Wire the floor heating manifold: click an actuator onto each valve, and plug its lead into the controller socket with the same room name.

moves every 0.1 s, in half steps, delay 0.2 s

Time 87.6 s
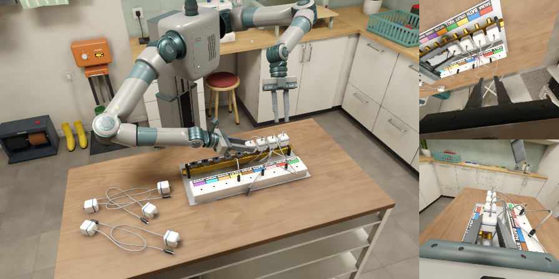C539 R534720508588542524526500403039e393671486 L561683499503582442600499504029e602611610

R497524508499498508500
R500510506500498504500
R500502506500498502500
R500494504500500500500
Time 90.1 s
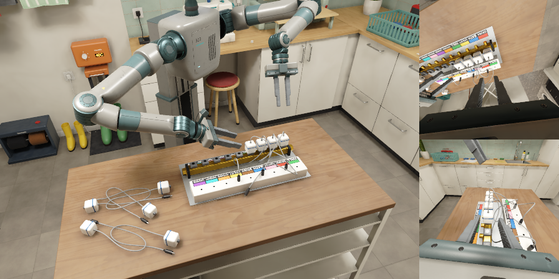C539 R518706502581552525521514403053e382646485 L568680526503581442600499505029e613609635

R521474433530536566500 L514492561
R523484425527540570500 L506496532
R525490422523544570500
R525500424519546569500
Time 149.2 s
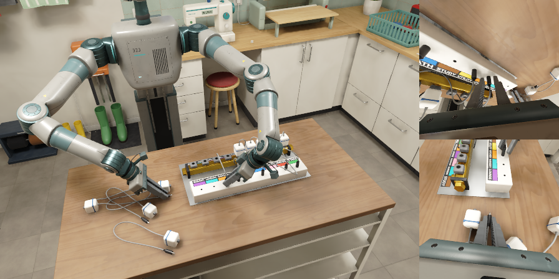C539 R442739458557582509516500401011e330653484 L504727463446580525458500409026e539647529

R456408435500548504500 L539424487498500496500
R445418418502560504500 L535396488493500487500
R444432412502566506500 L525376492490500477500
R442450410500568504500 L512372497488500471500
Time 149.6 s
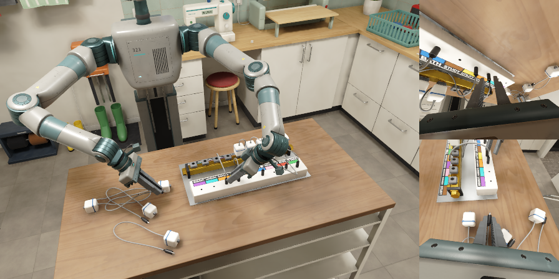C539 R437725451557582499498500400011e324642484 L509719461446581524458499409026e539643528

R442460410500570504500 L504386502488500471500
R438472408498572502500 L500414504490500477500
R436480407498572500500e502480500 L500442504493500485500
R430492411498572500500 L500470502e492474499
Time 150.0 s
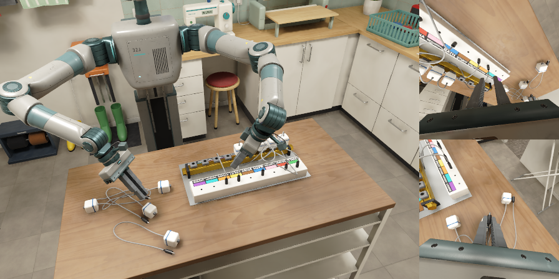C539 R427715435549584477458500409011e320632486 L512698460460590518458500409026e544625532

R424500415500572500500
R418510416500572500500 L500496502
R409522420498570500500
R401532423496570500500
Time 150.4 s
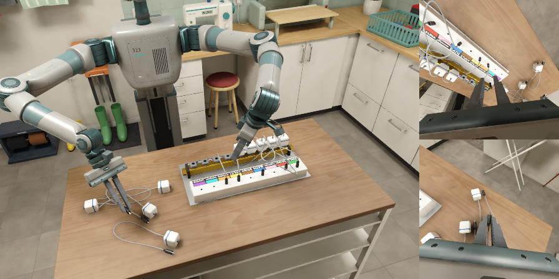C539 R414713418534584458422500437011e320630486 L512691460466593515458499409026e545618534

R393542430496570500500e517532493
R384550440496568500500
R379556450496564500500
R376562463496558500500
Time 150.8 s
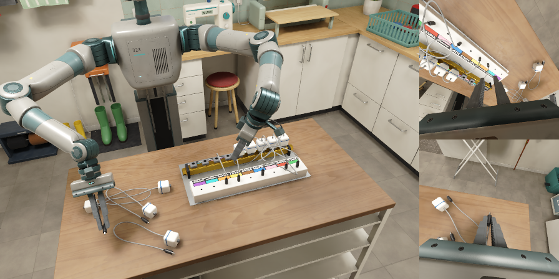C539 R397718403513583447403500476011e321634485 L512691460466593515458500409026e545617534

R380566474496550500500e502544500
R399564485498540502500
R426558491498528502500
R458548497498516502500
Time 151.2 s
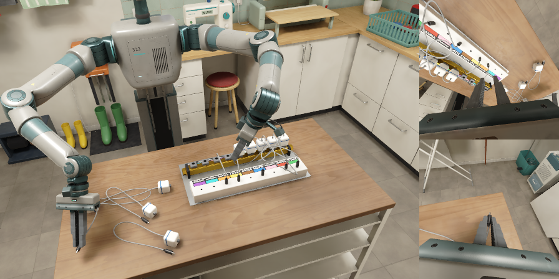C539 R375730395493582444401501513011e320641486 L512691460466593516458500409026e545617534

R482538501
R496524504
hold
R500500504
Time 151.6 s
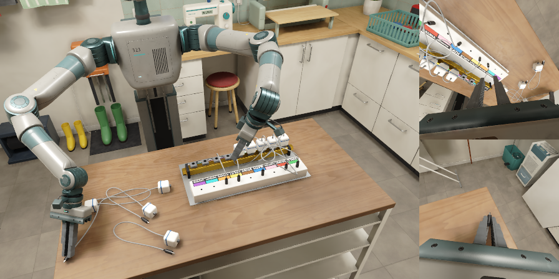C539 R365740393485582444404500526011e320647486 L512691460466593516458500409026e545618534

hold
hold
hold
R500498502500500500515
hold
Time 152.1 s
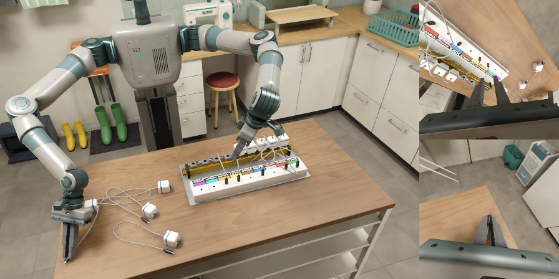C539 R364741394485582444403500526011e321648486 L512691460466593516458500409026e545618534

hold
hold
R502494504
R503486510
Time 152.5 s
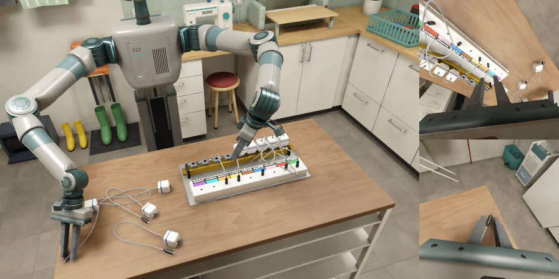C539 R364741394485582444403500526026e321648486 L512691460466593516458500409026e545618534

R505472520
R509446537
R516426555502496500500
R535422575508482503500e469448510
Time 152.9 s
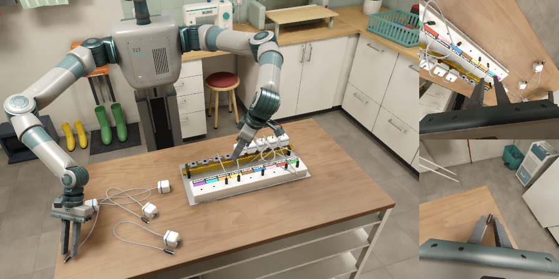C539 R365738396485582444404500526026e319647487 L512691460466593516458500409026e545618534

R552438588518466505500e479448507
R568462591526448508500e490458503
R576486587528438508531e500470498
R580500584528432508500
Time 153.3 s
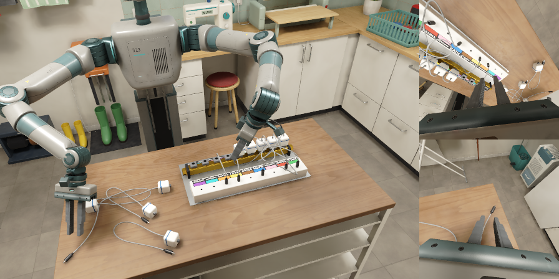C539 R372726409491585448401497513026e313638489 L512691460466593516458500409026e545618534

R582504584524428506500
R580502584522426502500
R580502584518426497500
R581502582514426495500
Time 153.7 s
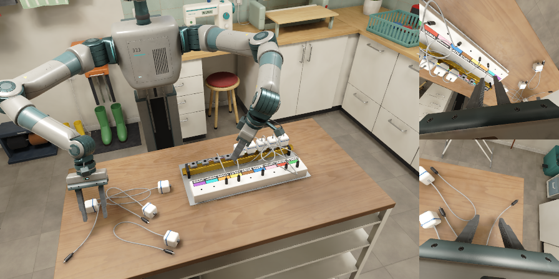C539 R386726424506592461405493470057e312634489 L512691460466593516458500409026e545618534

R581504582513426493500e508504495
R581504582509426489500e508506495
R579502582505426486500
R578504584501426484500
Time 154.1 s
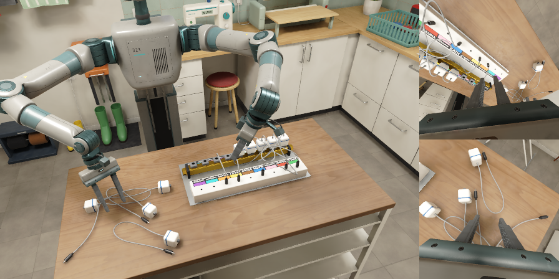C539 R401727438523594477429500430057e312634489 L512691460466593516458500409026e545618534

R578502584499426482500
R581502582496428478500
R579502582494430476500
R573502577492436475500e514536495
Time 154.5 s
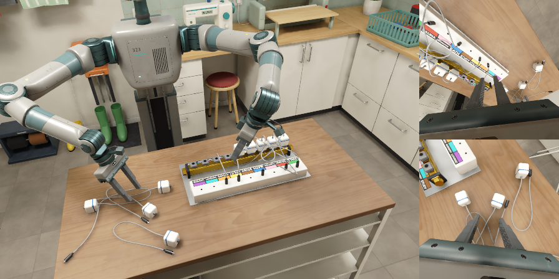C539 R415727453540591492468506405057e313636489 L512691460466593516458500409026e545618534

R563502569490444475500
R549500549491458479500
R532500534493472485500
R517498519497486492500
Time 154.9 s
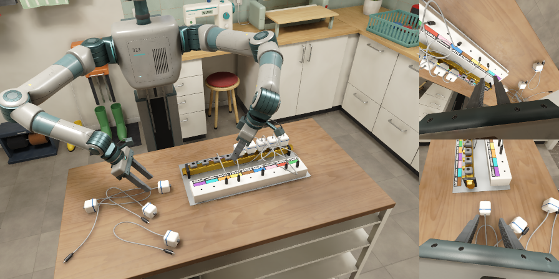C539 R428728466554584506507502400057e315642488 L512691460466593516458500409026e545618534

hold
R502498504
hold
hold
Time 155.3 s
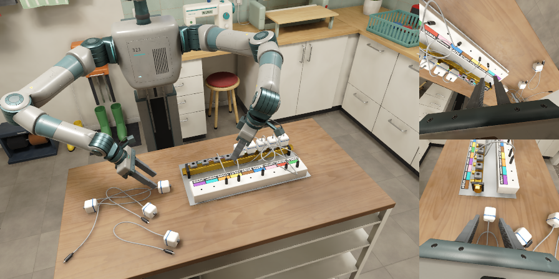C539 R431728469557582509516500401057e316646488 L512691460466593516458500409026e545618534

R508510503
R516522505
R526536506
R530544506
R528542506500500502500
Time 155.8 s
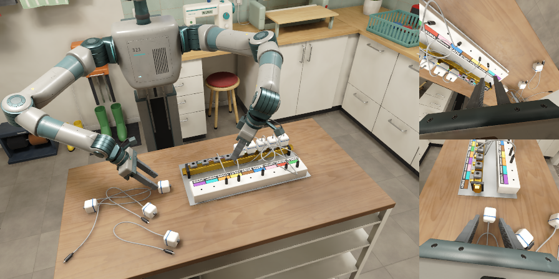C539 R433731469557582509516500401057e317647488 L512691460466593515458500409026e545618534

R524534506
R514518505
hold
R500500502
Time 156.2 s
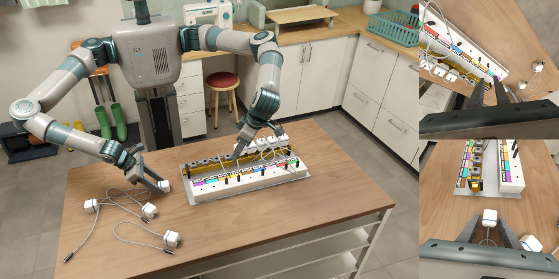C539 R438738470556582509516500401057e323651486 L512691460466593516458500409026e545618534

hold
R500498502500500500460
R500498502500500500460
R500498502500500500460
R500498502500500500490
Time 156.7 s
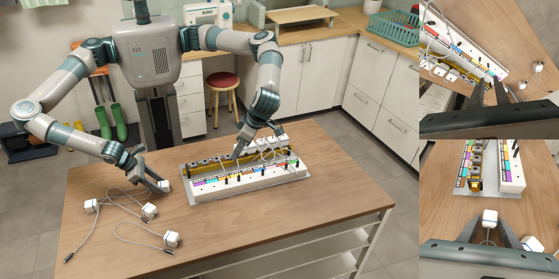C539 R438739470556582509516500401056e324652486 L512691460466593515458500409026e545618534

R500498502500500500490
R500498502500500500490
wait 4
R500484502
R497468508502500498500
R490448531510506495500
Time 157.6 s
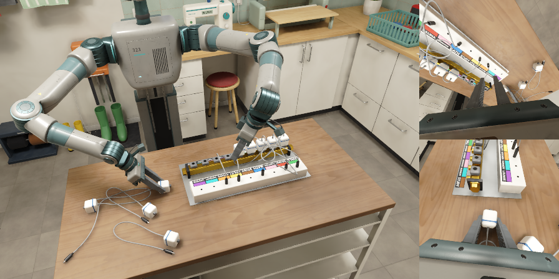C539 R438739469556582509516500401039e324652486 L512691460466593516458500409026e545618534

R482438563523512488500e451484519
R471452600537518483500
R467474626550522479500
R478488643558528478500
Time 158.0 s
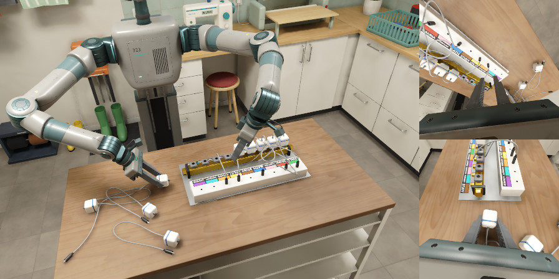C539 R437732474559580512513506401039e319649487 L512691460466593516458500409026e545618534

R498490646562532478500
R526488644562532480500e472552530
R549488638561532482500e501548512
R564486625557530486500
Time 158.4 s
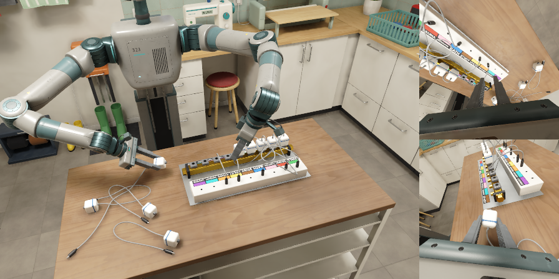C539 R433728498572565525499537407039e305655496 L512691460466593516458500409026e545618534

R570488613553528490500
R568484595545524491500
R557484574536520494500
R548486557528516498500
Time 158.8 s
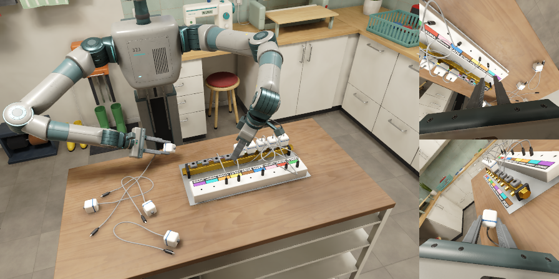C539 R443726521583547530487568428039e309661495 L512691460466593516458500409026e545618534

R545488549524514500500
R549488551526516500500
R568482563536522498500e583542486
R591474572548528499500e601560489
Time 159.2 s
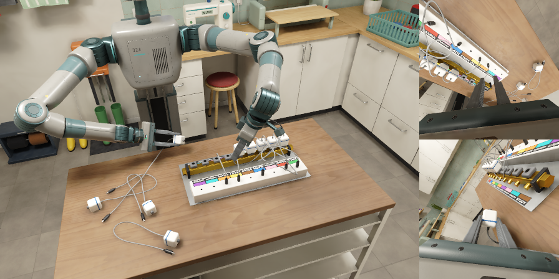C539 R453724532588539529482582445039e329651484 L512691460466593516458500409026e545618534

R613468576556532502500
R624462569558534504500
R628458561560534506500
R627456551558532508500e637540513
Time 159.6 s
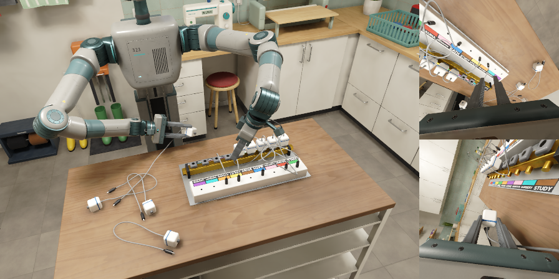C539 R468720543592531524476593473039e348659481 L512691460466593516458500409026e545618534

R616456534555530510500e623522515
R599460521549526511500e601508515
R571470511537520509500e567506513
R544480507526514506500e539506509
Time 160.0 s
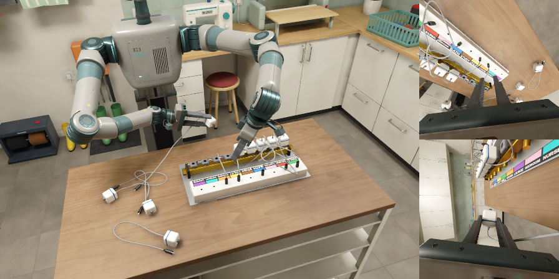C539 R491713553594529517469594514039e374667483 L512691460466593516458500409026e545618534

R520488503514508501500e518504505
Re504504502
R500496502
R498498502500500500500
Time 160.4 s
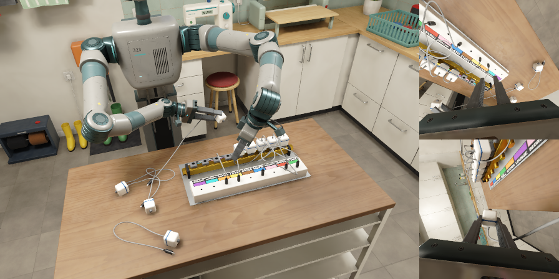C539 R501709554594530513467588535039e384668484 L512691460466593516458500409026e545618534

hold
R498498502
hold
hold
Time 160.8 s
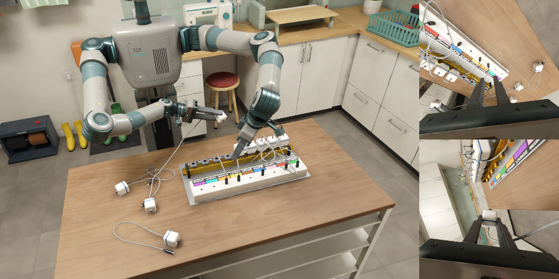C539 R502709554595530513467588535039e384668484 L512691460466593516458500409026e545618534

hold
R496498500
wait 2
R498498502
hold
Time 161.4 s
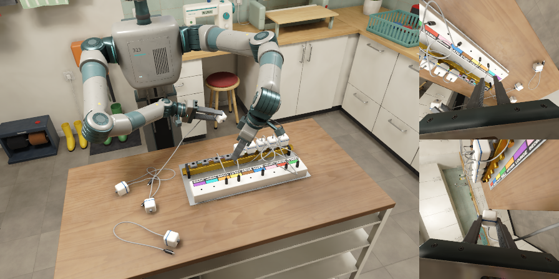C539 R502709554594530513467588535039e384668484 L512691460466593515458500409026e545618534

hold
L486498505496508502494
L469498510492518503500
L439508516481536507500
L412518520473550512500
L390530527467564516500
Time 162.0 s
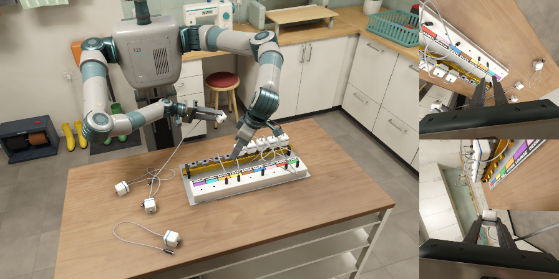C539 R502709554594530513467588535039e384668484 L510691460465593515454497411020e545618535

L380536528463572515500
L374540529459574515500
L370542529459576515500
L370546531457576515500
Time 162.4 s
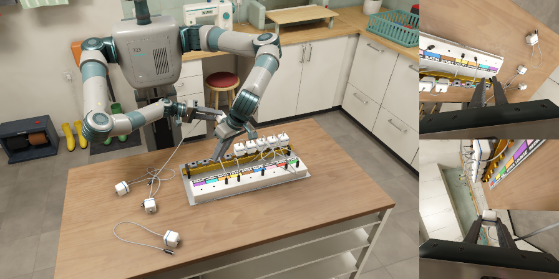C539 R502709554594530513467588535039e384668484 L493696464463592511426478436020e548621536

L372548531457576513500
L372550529455574511500e477546478
L372552529455574511500e468546472
L372554529455574509500
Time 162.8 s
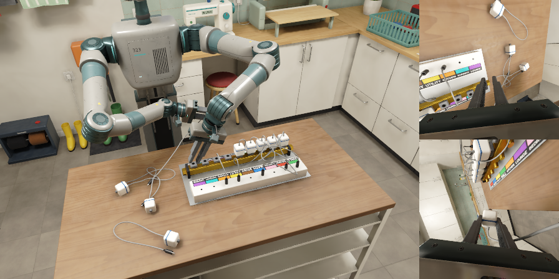C539 R502709554594530513467588535039e384668484 L470705469459591505410460486020e547629534

L372558531453572509500
L372560529451572507500
L374560531451572507500
L380558528454568505500
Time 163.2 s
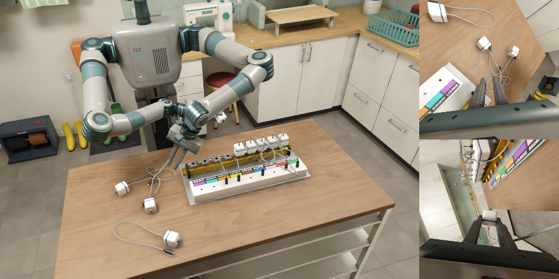C539 R501709554595530513467588535039e384668484 L447715474455589500418459540020e540637529

L392556527458560503500
L418546520468544502500
L445536514478530502500
L471518508488516501500
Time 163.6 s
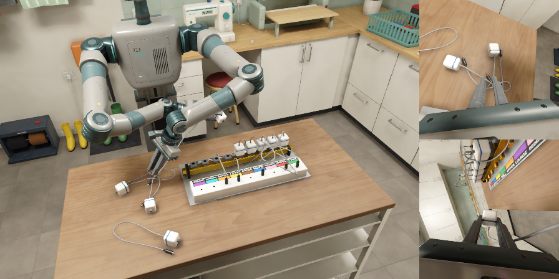C539 R501709554595530513467588535039e384668484 L425726479451587495446474580020e530646523

hold
hold
L500498502
hold
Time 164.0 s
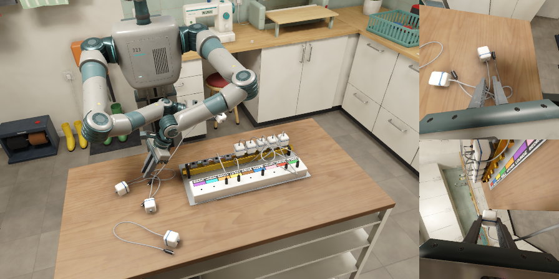C539 R501709554595530513467588535039e384668484 L418731481449586493458482589020e526650522

L498500502
L494508500e492506497
L486518499e486510495
L478530496e476520492
L474540496500498502500e470532492
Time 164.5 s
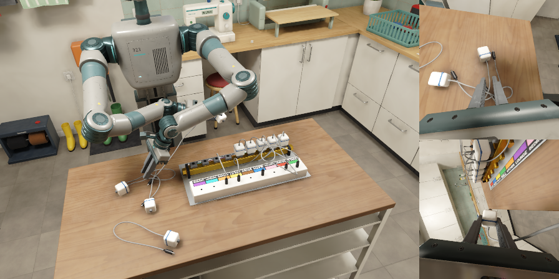C539 R501709554595530513467588535039e384668484 L417732481449586493458482589020e525651521

L474538498
L478530498
L486516499
hold
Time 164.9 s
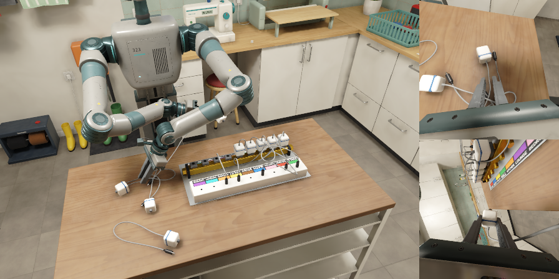C539 R501709554595530513467588535039e384668484 L413739480448585493457482588020e521655520

hold
hold
L500498502500500500480
hold
hold
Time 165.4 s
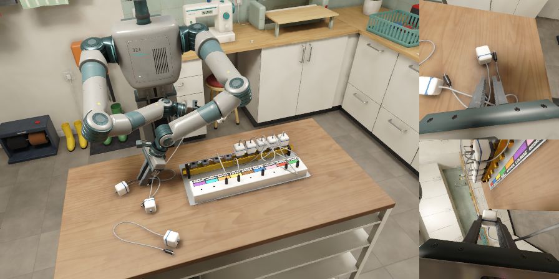C539 R501709554595530513467588535039e384668484 L412740480448585493457482589020e519657520

hold
hold
hold
L500496502502500496500
